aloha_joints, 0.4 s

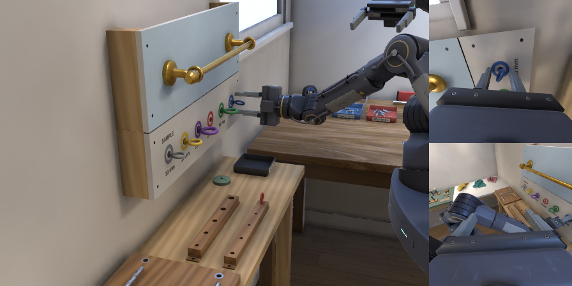R joints -21 -49 -14 113 23 73 127, 222 -210 458, 53 77 -35, 82 -58 -2, 110. L joints -69 76 -28 71 62 -43 45, 575 -298 230, 96 -27 0, 6 19 -98, 40. Torso joints 474. Camera 519 1079 638, 9 -93 -36, -100 -9 -3
[-1.213, 1.324, -0.484, 1.237, 1.088, -0.759, 0.787, 0.36, -0.360, -0.855, -0.252, 1.966, 0.398, 1.277, 2.222, 1.00, 0.474]

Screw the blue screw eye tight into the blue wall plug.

[-1.109, 1.282, -0.294, 1.238, 0.989, -0.860, 1.623, 0.36, -0.360, -0.856, -0.253, 1.966, 0.398, 1.277, 2.222, 1.00, 0.474]
